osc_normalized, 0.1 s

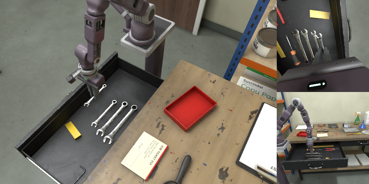R 432 -34 123, 0 0 -100, -1 -100 0, 10. Camera 832 466 972, -49 -33 -80, -56 83 0

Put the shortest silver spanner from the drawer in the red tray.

[0.000, 0.002, 0.008, 0.000, 0.000, 0.000, 1.00]
